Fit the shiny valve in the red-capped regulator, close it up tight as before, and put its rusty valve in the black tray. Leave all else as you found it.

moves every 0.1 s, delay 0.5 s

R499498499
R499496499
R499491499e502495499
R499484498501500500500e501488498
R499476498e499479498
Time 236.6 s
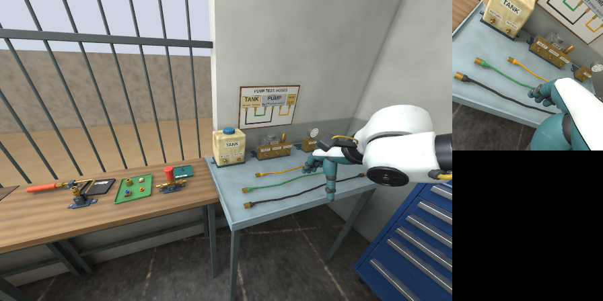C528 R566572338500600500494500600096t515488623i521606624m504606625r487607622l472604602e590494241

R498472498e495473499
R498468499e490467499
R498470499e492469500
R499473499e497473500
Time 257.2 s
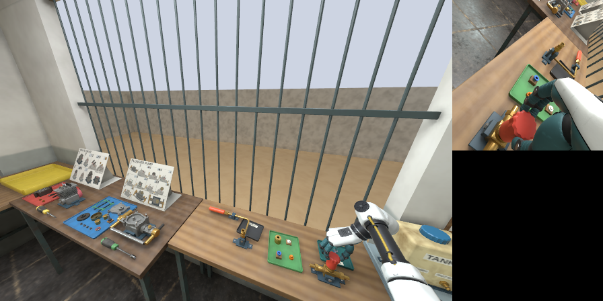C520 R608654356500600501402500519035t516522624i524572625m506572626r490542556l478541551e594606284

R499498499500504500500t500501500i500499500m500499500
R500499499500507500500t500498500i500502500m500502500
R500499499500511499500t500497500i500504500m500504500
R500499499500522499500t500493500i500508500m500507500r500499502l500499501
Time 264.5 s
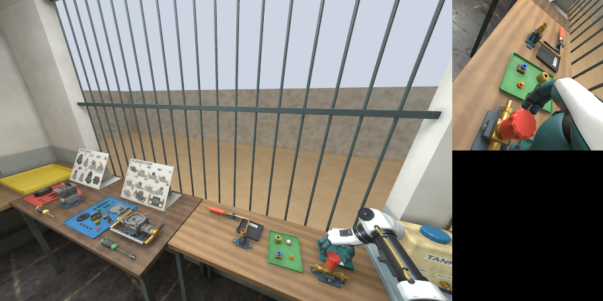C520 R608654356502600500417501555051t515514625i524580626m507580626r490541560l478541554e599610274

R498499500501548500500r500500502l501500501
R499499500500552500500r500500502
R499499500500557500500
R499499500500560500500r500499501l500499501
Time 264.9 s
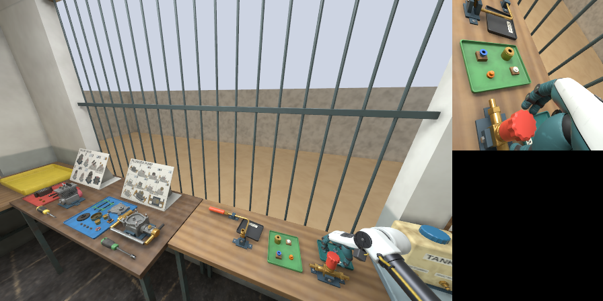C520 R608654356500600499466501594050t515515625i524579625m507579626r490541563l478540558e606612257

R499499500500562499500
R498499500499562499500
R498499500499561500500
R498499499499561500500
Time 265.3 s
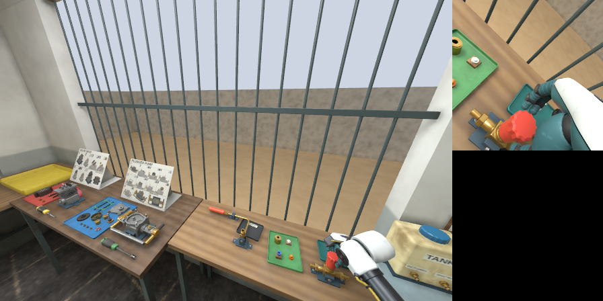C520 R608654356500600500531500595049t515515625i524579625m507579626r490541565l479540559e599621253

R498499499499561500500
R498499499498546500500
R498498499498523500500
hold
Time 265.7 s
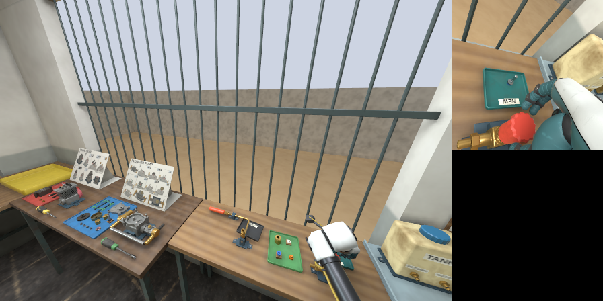C520 R608654356500600501590499544049t515515625i524579625m507579626r490540566l478539560e577632266

hold
R498498498500500500500
R498498499
hold
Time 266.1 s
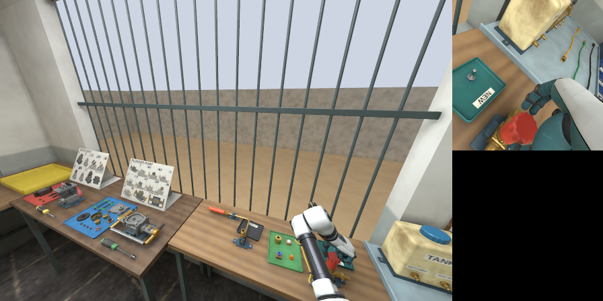C521 R608654356500600501597500478049t515515625i524579625m507579626r490540566l478539560e565626284

Rt500505500i500495500m500494500
hold
Rt500505500i500495500m500494500
Rt500505500i500494500m500494500
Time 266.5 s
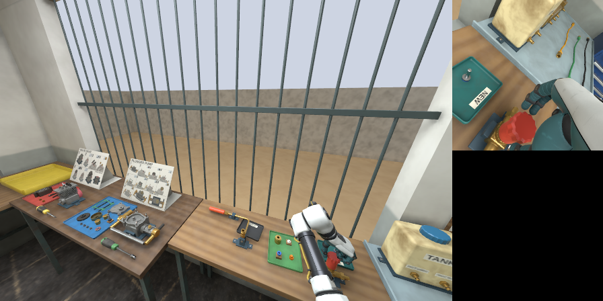C520 R608654356500600500597500475049t515515625i524579625m507579626r490540566l478539560e564625286

Rt500501500i500494500m500494500
Rt500499500i500497500m500499500
Rt500508498i499497499m500497498l500500499
Rt501518496i499494498m499493497r500500498l501500497
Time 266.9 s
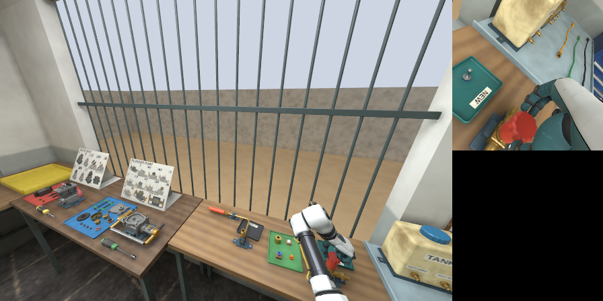C520 R608654356500600500597500475041t515519625i524575626m507574626r490540566l478539560e564625286

Rt502526493i499490497m499489496r500500497
Rt502524494i499489497r500500497
R499498499500493500500i498488497m500488496r500500497l501501497
R500497499500473500500r500500497
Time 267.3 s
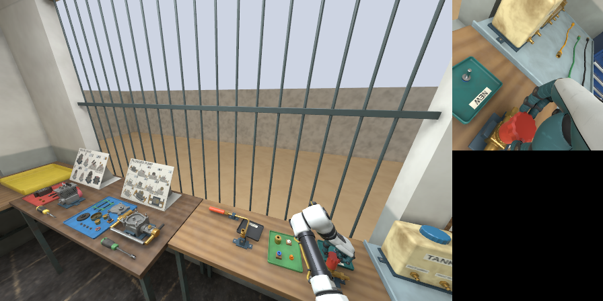C520 R608654356500600500597500475038t515518625i524571626m507571626r490540566l478539560e564625286

R500497499500452500500
R500497499500441499500r500500497l500500498
R500496499500437499500
R500496499500437500500
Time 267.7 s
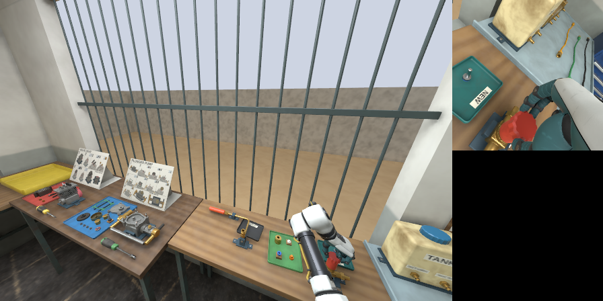C521 R608654356500600500597500476035t515522624i524571625m506571625r490540563l479539557e564625286

R499496499500437500500t500524494i499489498r500501498l500501498
R499495499501438500500
R499495499501440501500
R499495499500445501500t499523494r499501499l500501499
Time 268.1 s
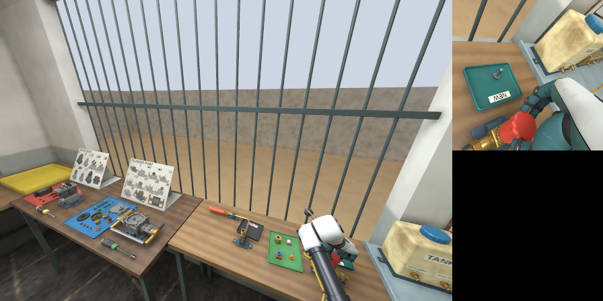C520 R608654356500600500593500536034t516521624i523571625m506570625r490540559l479540554e571631274

R499495499500449501500
R499495499500452501500
R500495499500454501500t499522494i499488497r500502499
R500495499500454500500
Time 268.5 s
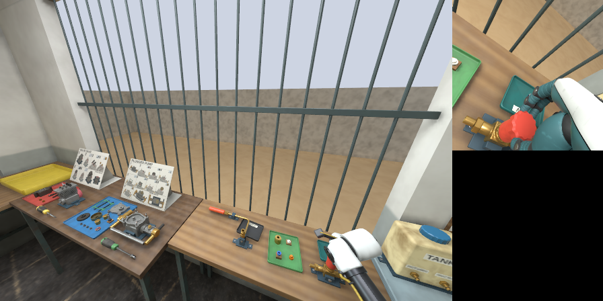C520 R608654356501600499537500593034t517522624i524571625m506571625r491541557l479541552e591627257

R500495499500452500500
R500495499500451501500
R500495499500452501500
R500495499499455500500
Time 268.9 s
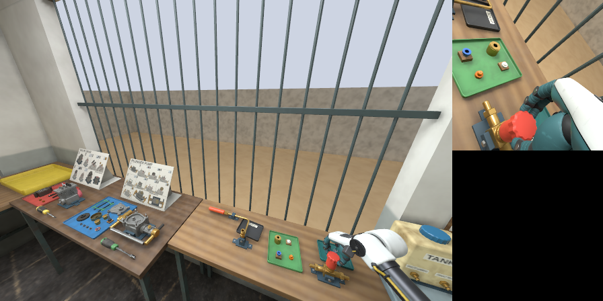C520 R607654356501600499471501596034t516522624i524572626m506571625r490541557l478542551e605613253

R500495499499458500500
R499495499499463500500
R499495498499476500500
hold
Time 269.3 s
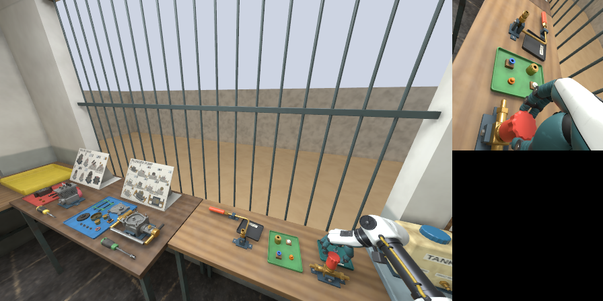C520 R608654356501600500420500560034t516522624i524571625m506571625r490543556l478542551e602611266

R499495498
hold
Rt499521494
R499496498t499510498i499494499m500494499
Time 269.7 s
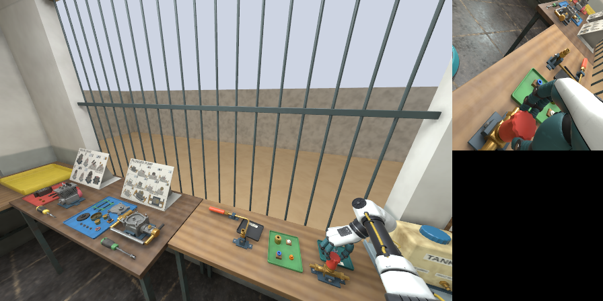C521 R608654356500600501401500512034t516522624i525572625m506571625r490543556l478542551e592604287

R499497498500503500500t500499500i500501500m500501500
R499498498500506500500t500498500i500503500m500502500
R499499498500508499500t500496500i500504500m500504500
R499499499500518499500t500493500i500507500m500507500r500499502l500499502
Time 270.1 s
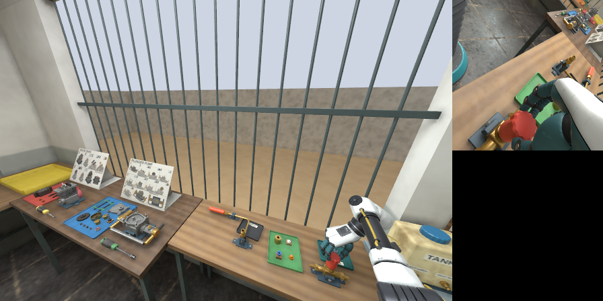C521 R608654356500600500400500507034t516522624i524572625m506571625r490543556l478542551e590602291

R499499499500531500500t499494500i499505500r500499504l500499503
R500498497500541500500t499497500i499503500m500503500r500497505l501497504
R499498497500546501500i499500500r500499506l501499505
R498498497501548501500
R497498499501548501500r500501504l500500503
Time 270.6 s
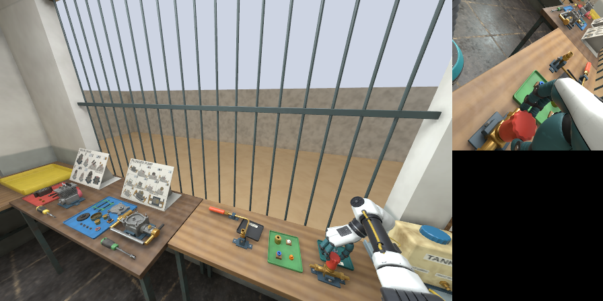C520 R608654356500600500401500513040t516520624i525575626m506574626r490543556l478542551e591603289

R497498499501548500500r500500502
R498498500501547500500r500500502l500500502
R498499500501547500500r500499501
R498499500501548501500
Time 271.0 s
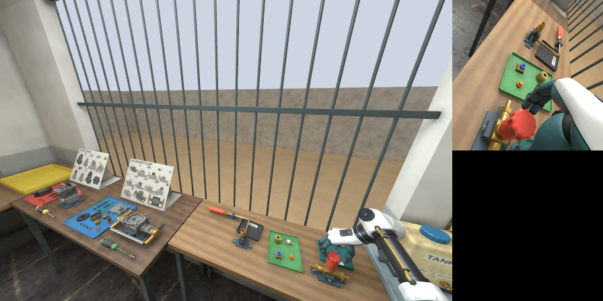C520 R608654356502600499418502557050t515514624i524579626m506579626r490540561l479539555e600610271

R498499500501550500500
R499499500500554500500
R499499500500559500500
R499499500500561500500
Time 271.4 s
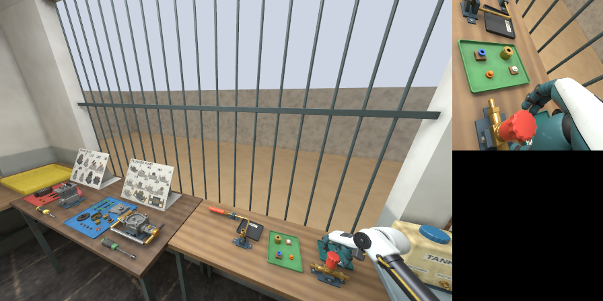C520 R608653356501600499468501595050t515514624i524579626m506579626r490541565l479539558e606612255

R499499500499561499500
R498499500499561499500
R498499499499562500500
R498499499499561500500
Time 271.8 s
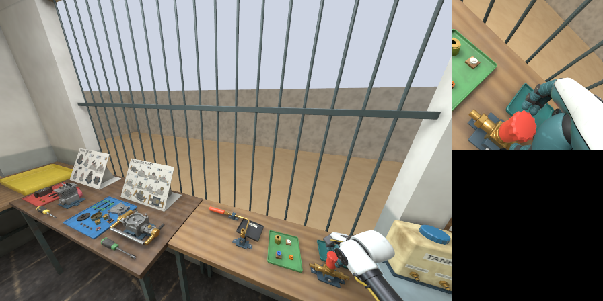C520 R607653356500600500532500595050t515514624i524579626m506579626r490540566l479539559e596623254

R498499499499553500500
R498498499498532499500
R498498498498513500500
hold
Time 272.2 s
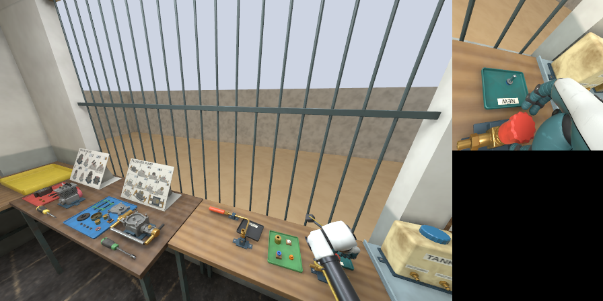C520 R608653356500600501590500543050t515514624i524579626m506579626r490540566l479539559e575632269

hold
Rt500504500i500496500m500495500
Rt500505500i500495500m500494500
Rt500505500i500495500m500494500
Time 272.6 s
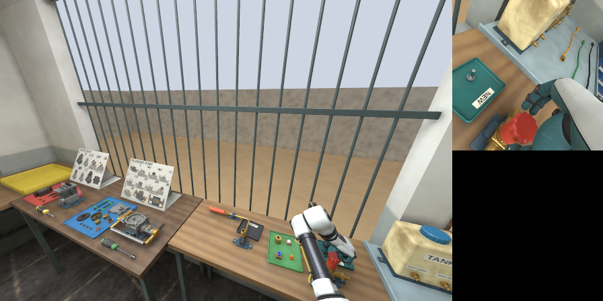C521 R608654356501600501597500477050t515514624i524579626m506579626r490540566l479539559e564626285

Rt500504500i500494500m500494500
Rt500504500i500494500m500494500
Rt500499500i500494500m500499499
Rt500506499i500497499m500496498
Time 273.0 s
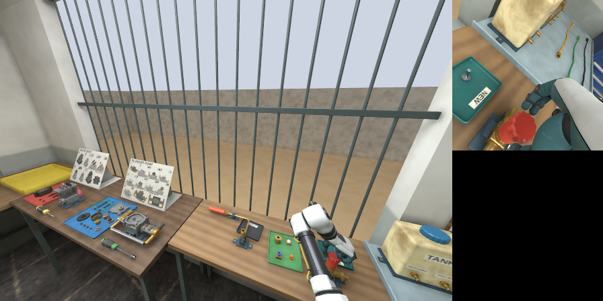C520 R608654356500600500597500475048t515515624i523578626m506578626r490540566l479539559e564625286

Rt501516497i499494498m500492497r500500498l500500498
R498498499500499500500t502524494i499490497m499488496r500500497
R499498499500482500500t502523494l501500497
R499497499501459500500t501523494i499488497m499487496r500500497
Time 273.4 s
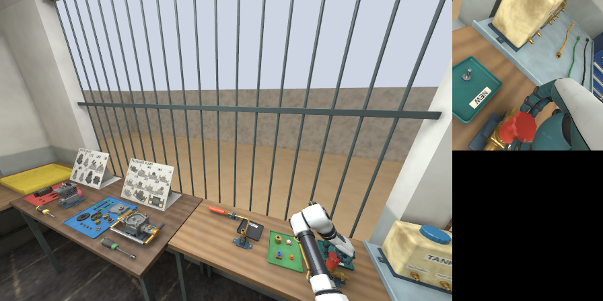C520 R608654356500600500597500475038t515519625i524572626m506572626r490540566l479539559e564625286

R500497499501443500500r500500497l501501498
R500497499500438500500l500500498
R500496499500438499500r500500497l500500498
R499496499500438499500
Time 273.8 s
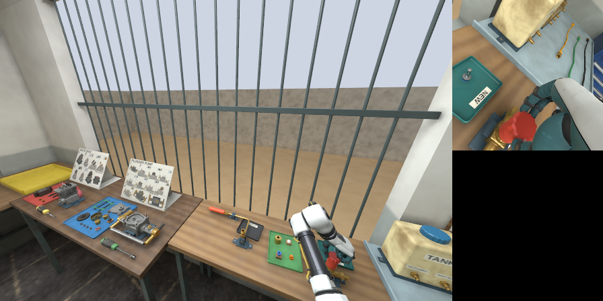C521 R608654356500600500597500477035t516521624i524571625m506571625r490540564l478539558e564625286

R499496499500438500500r500501497l500501498
R499496499500439501500
R499495499500443501500
R499495499501447501500r499501499l500501498
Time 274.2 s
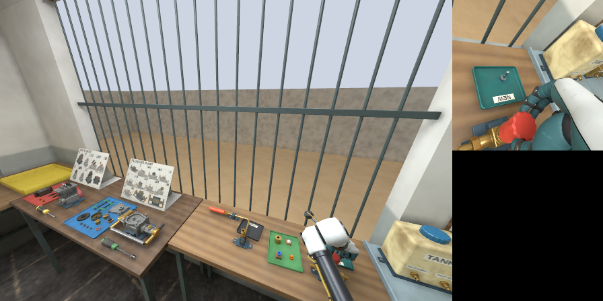C520 R608654356500600499588500548034t516521624i524570625m506570625r490540561l479540555e573632271

R499495499501451501500
R500495499500453501500
R500495499500454501500m501488496r500501499
R500495499500454500500
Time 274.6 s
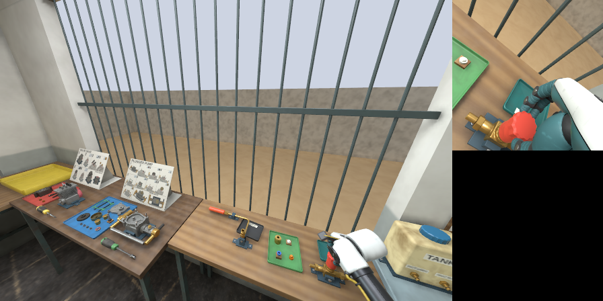C520 R607654356501600499526501597034t516521624i524571625m506570625r490541558l479541553e594624255

R500495499500452500500
R500495499499451500500
R500495499499453500500
R500495498499457500500
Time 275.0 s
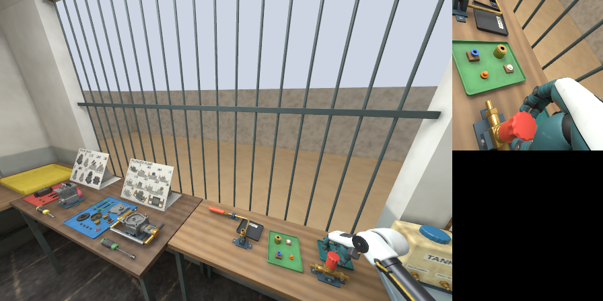C520 R607653356501600500462501592034t515521624i524570625m505570625r490542557l478542551e606612254

R500495498500460500500
R500495498499470500500
hold
hold
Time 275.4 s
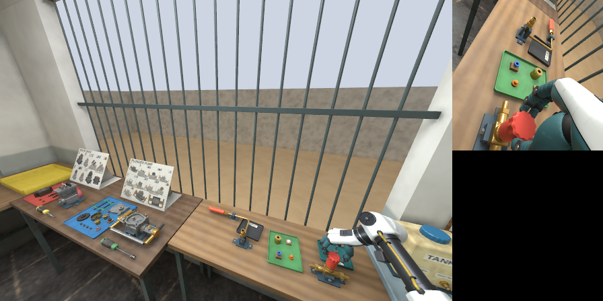C520 R607653356501600500415501553034t516521624i524571625m507571625r490542556l478542551e601610269

hold
R500497498500502499500t499515497i498492499m499492498
R499498498500504499500t500504500i500498500m500498500
R500498498500507500500t500498500i500501500m500501500
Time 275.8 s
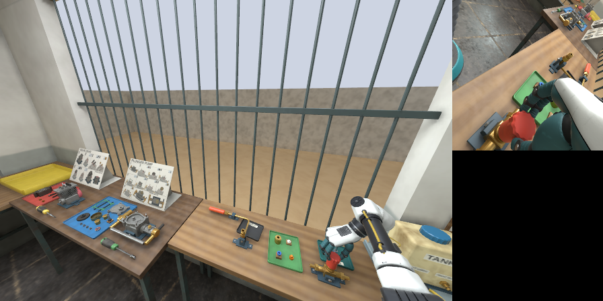C521 R608653356500600501400500509034t516521624i525571625m507571626r490542556l478542551e591603289

R500499498500511500500t500497500i500504500m500503500
R501499498500523500500t501494500i500507500m500507500r500500501l500500501
R500499498500536499500t500494500i499507500m500508499r500500503l500500503
R499498497500544500500t499497500i499504500m500505499r500499503l500499503
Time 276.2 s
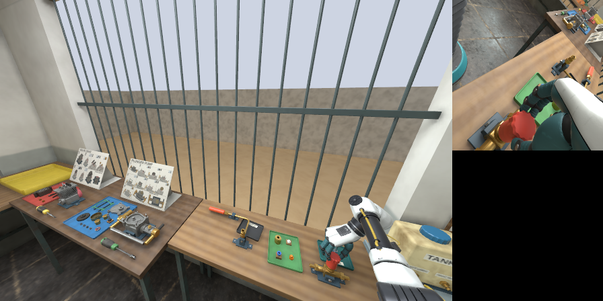C521 R607653356500600500400500508035t516521624i524571626m507571626r490542556l478542551e590602291

R498498497500547500500r500498507l501498505
R498498498500548501500m500499500l500499503
R498498499501548501500
R497498500501548501500r500500502l500500502
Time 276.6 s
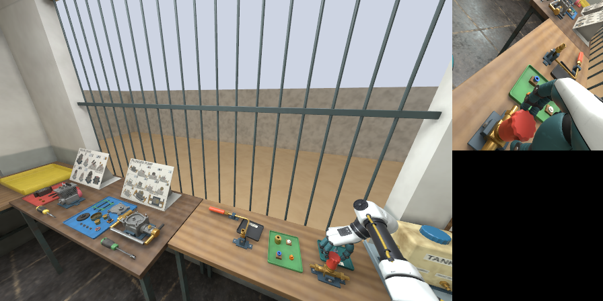C521 R608654356501600500404501529045t516516625i525576626m507576626r490542557l478542551e593606284

R497498500501547500500r500500502
R498498500501547500500
R498499500501548500500l501500501
R499499500501552500500
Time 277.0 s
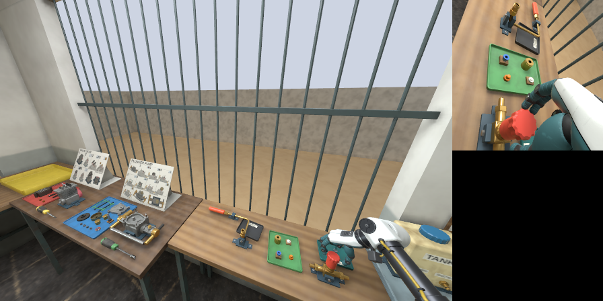C520 R608653356501600499439501579050t515515625i524579626m507579625r490540564l478540556e603611264

R499499500500556500500l500500501
R499499500500560500500
R499499500499562500500l500499501
R498500499499561499500
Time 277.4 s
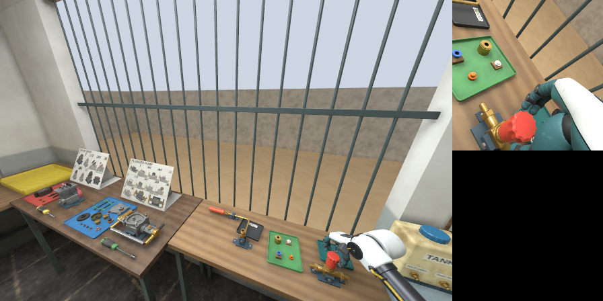C520 R608653356500600500497500600049t515515625i524579626m507579625r490540566l478540558e605615253

R498499499499561499500
R498500499499561500500
R498498500499560500500
R498498499498545500500
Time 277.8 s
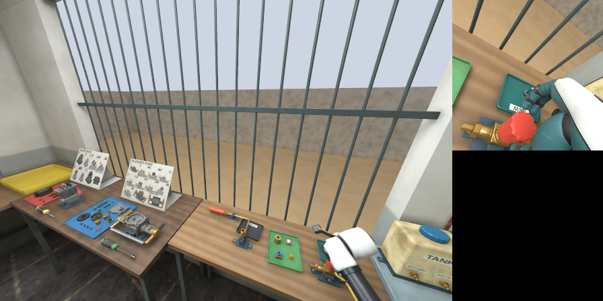C520 R608653356499600501565499576049t515515625i524579626m507579625r490540566l478540559e589628258

R498498499498523499500
R498498498499507500500
hold
hold
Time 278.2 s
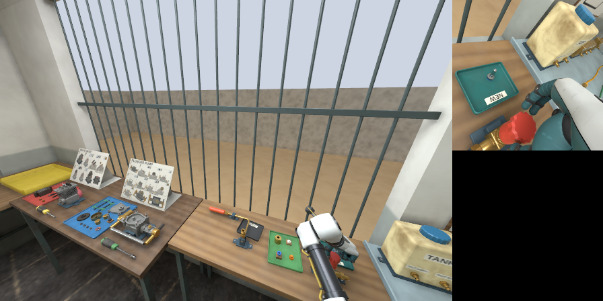C520 R608653356500600502600500506049t515515625i524579626m507579625r490540566l479539559e569631276

Rt500505500i500495500m500495500
hold
Rt500505500i500494500m500495500
Rt500505500i500494500m500495500
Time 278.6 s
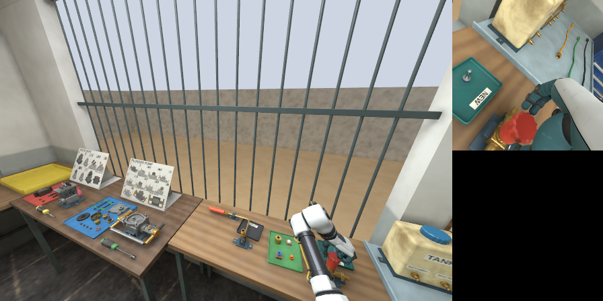C521 R608653356501600500597500475049t515515625i524579626m507579625r490540566l479539559e564625286

Ri500494500m500495500
Rt500501500i500498500m500499500
Rt500509498i499495499m499496499r500500499l500500499
Rt501518496i499491498m499492497r500500497l501500497
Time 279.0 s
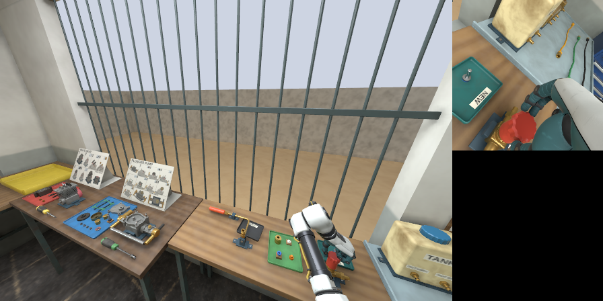C520 R608653356500600500597500475041t515519625i524575626m507575625r490540566l479539559e564625286

R499499499500493500500t502524494i499489497m499489496
R500498499500473500500t502522494i499489497r500500497l501501497
R500498498500452500500t502523494i499487497m500488497r500500497l501501497
R500497498500440499500
R500497499500437499500m500489497r500500497l500500498
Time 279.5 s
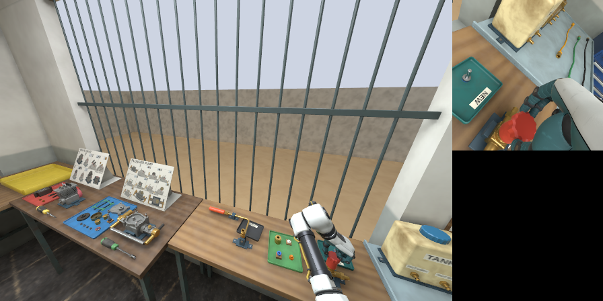C520 R608653356500600500597500475036t515521625i524571626m506572625r490540565l478539559e564625286

R500497499500437500500
R499496499500438500500t500524493i498488497r500501497l500500498
R499496499500438500500
R499496499500441500500
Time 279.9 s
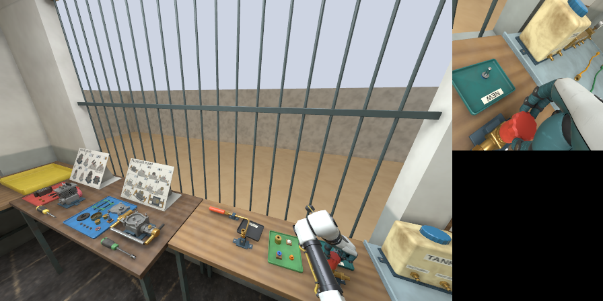C521 R608653356500600500599500516034t516522624i524571625m506571625r490540561l479540555e568629279

R499495499500445501500t499524494r500501498l500501499
R499495499500450501500
R500495499500452501500
R500495499500453501500r499501499l500501499
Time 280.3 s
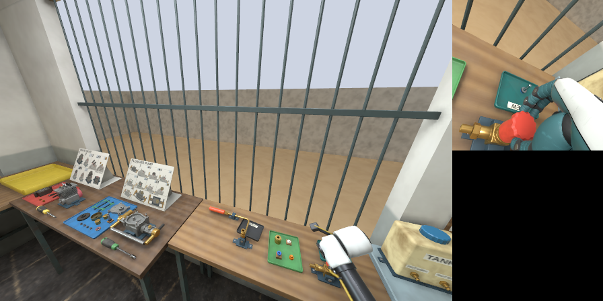C520 R608653356501600499554500584034t517522624i524571626m506570625r490540559l479540553e586629260

R501495499500453501500
R501496499500453501500
R500496499500452500500
R499496499500451500500
